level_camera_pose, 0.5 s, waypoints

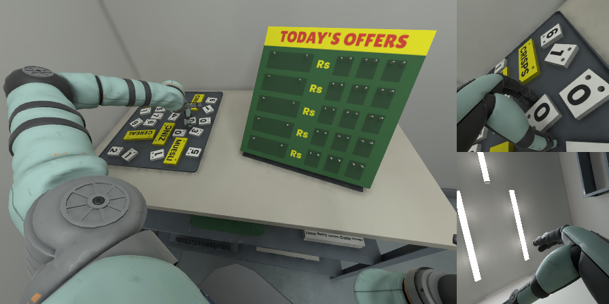R 223 167 12, -25 -89 39, 73 -44 -52, 81, tips 13 -10 103, 18 89 104, 3 90 105. L -211 464 592, 0 100 0, 17 0 -99, 56, tips 13 -5 105, 18 -74 106, 4 -74 105. Base. Head 39 42. Camera 482, -8 75 65, 99 10 0
R556542253475411539573456448081t500500500i500500500m500500500 L447616398500600500517500401056t500500500i500500500m500500500 B500500500 E500500

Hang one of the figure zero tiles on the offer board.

L447617398500600500517500401056i500499500
